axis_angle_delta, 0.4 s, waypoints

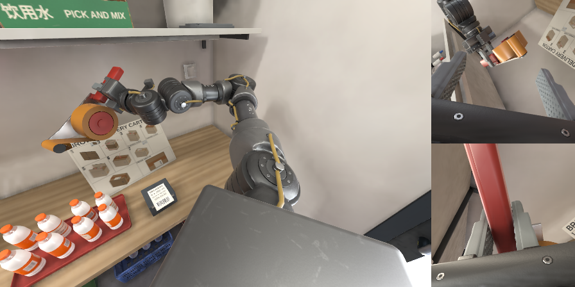R 596 -392 503, 99 -11 8, 1 -55 -84, 22. L 577 -35 464, -23 -95 -22, 76 -3 -64, 84. Base. Head -68 38. Camera 83 -81 660, 29 -73 -61, -93 -37 0

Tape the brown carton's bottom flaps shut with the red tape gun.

right position: 0.0 0.1 0.1; rotation: 0.92 -0.39 -0.01 0.7; gripper: 0.0
left position: -0.1 0.1 0.0
base: 0.0 0.0 4.8
